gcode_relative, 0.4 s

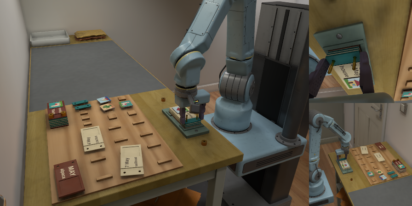R 355 120 824, 1 0 -100, 100 0 1, 58. Camera 714 749 1247, -34 -83 -45, -92 38 -1

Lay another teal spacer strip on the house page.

G91 G1 X0.1 Y-0.1 Z-0.4 A0.0 B0.0 C0.0 S72.0
